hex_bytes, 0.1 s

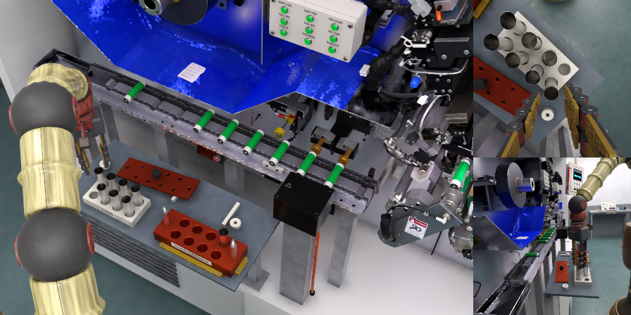R -397 1308 1054, 0 100 -1, -97 0 -25, 36. Base. Camera 1428, -2 78 63, 100 2 0

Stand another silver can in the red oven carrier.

8047FA861800800800B95800800800
